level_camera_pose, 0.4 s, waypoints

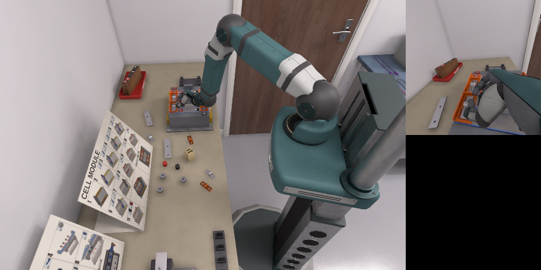R -145 819 969, -76 65 3, 7 3 100, 5, tips 18 32 107, 18 62 108, 7 44 74. Base. Camera 936, -1 74 67, 100 1 0
R464705492424565503507503600005t500500500i500500500m500500500 B500500500

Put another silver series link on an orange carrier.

R459702488428570498499502600007t500499500
